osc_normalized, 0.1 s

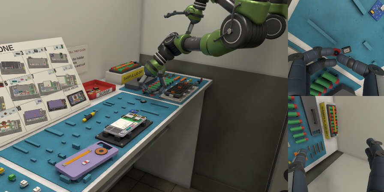R 503 -221 302, 76 0 -64, 64 0 76, 126, tips 0 -75 146, 12 74 147, -12 74 147. L 468 68 42, 5 3 -100, 79 61 6, 2, tips 0 10 129, 12 -12 132, -12 -5 128. Base. Camera 8 1018 425, 43 -83 -35, -87 -48 6

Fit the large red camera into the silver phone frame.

[0.000, 0.000, 0.000, 0.000, 0.000, 0.000, -1.00, 0.000, 0.000, 0.000, 0.000, 0.000, 0.000, 0.000, 0.000, 0.000, -0.010, 0.150, 0.003, 0.000, 0.006, 0.166, 1.00, 0.000, 0.000, 0.000, 0.000, 0.000, 0.000, 0.000, 0.000, 0.000, 0.000, 0.000, 0.000]
